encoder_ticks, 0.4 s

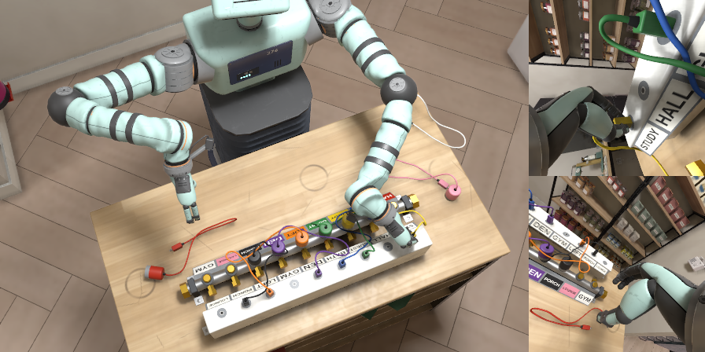R joints 118 98 -86 124 -124 97 -142, 440 -309 277, 0 0 -100, 96 -26 0, 53, tips 13 6 105, 20 72 105, 5 72 105. L joints 97 33 -88 63 76 -99 81, 681 183 125, 5 61 -79, -99 -7 -11, 3, tips 11 -27 104, 14 -46 106, 5 -38 53. Torso joints 255. Base. Camera 970 -275 1572, -38 11 -92, 37 93 -4
3394,3160,1070,3464,634,3152,435,53,13,6,105,20,72,105,5,72,105,3155,2422,1046,2762,2907,923,2969,3,11,-27,104,14,-46,106,5,-38,53,255,0,0,2048

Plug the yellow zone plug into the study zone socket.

3390,3153,1068,3458,633,3149,436,53,13,6,104,20,73,106,5,72,105,3151,2417,1021,2760,2893,950,2986,0,18,-48,96,17,-25,96,5,-38,53,255,0,0,2048
